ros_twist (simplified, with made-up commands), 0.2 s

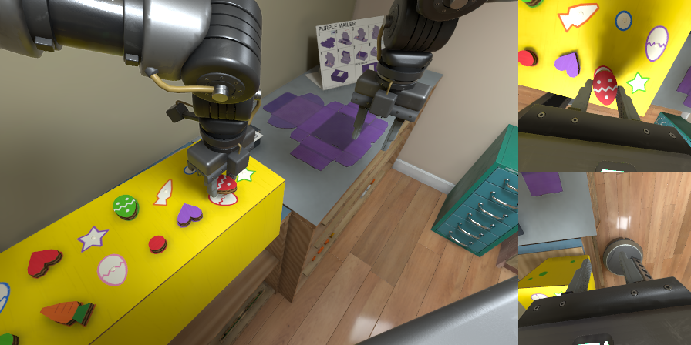R 436 -365 349, 0 0 -100, -81 -59 0, 50. L 455 -57 303, 14 9 -99, 54 -84 0, 42. Base. Head -18 47. Camera 126 -25 674, 65 -21 -73, -31 -95 0

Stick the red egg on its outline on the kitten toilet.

right_twist: {linear: {x: 0.000, y: 0.000, z: 0.000}, angular: {x: 0.00, y: 0.00, z: 0.00}}
right_gripper: {position: 0.050}
left_twist: {linear: {x: 0.007, y: 0.004, z: -0.100}, angular: {x: 0.00, y: 0.00, z: 0.00}}
left_gripper: {position: 0.037}
cmd_vel: {linear: {x: 0.000, y: 0.000}, angular: {z: 0.00}}
head: {pan: 0.00, tilt: 0.00}
